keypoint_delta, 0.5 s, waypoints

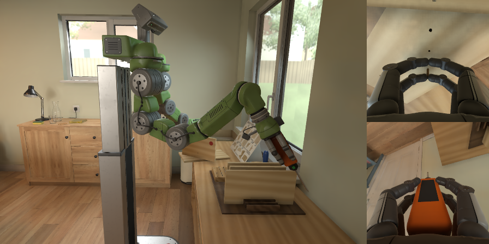R 349 255 673, 54 82 -20, 35 0 94, 28, tips 18 -21 144, 18 23 145, -18 27 146, -18 -24 145. L 182 597 1670, 2 100 4, -86 0 50, 0, tips 19 8 130, 18 -6 130, -18 -8 131, -18 8 131. Base. Camera 1362, 0 20 98, 100 -1 0

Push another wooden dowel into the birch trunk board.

R500499500505500515495500487t499535481i504451467m504448469r504549470 L499505500500500498500500498t500500500i500502498m500504498r500496498 B500500500
